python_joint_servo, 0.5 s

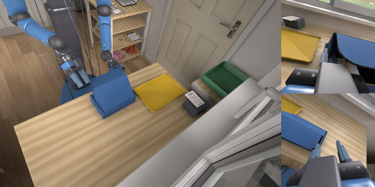R joints -15 -22 120 -7 -47 -23, 462 -134 200, 78 11 -62, 45 -79 42, 51. L joints -29 -11 78 -104 -30 116, 509 104 105, 97 2 -23, 3 -100 3, 6. Torso joints 777. Base. Camera 1000 -291 834, -40 46 -79, 61 78 14
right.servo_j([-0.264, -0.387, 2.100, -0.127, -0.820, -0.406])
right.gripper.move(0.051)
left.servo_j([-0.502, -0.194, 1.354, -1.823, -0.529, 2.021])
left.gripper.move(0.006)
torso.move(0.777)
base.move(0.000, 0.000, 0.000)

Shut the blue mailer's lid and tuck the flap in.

right.servo_j([-0.246, -0.232, 2.166, 0.014, -1.226, -0.822])
right.gripper.move(0.060)
left.servo_j([-0.503, -0.192, 1.350, -1.827, -0.533, 2.026])
left.gripper.move(0.000)
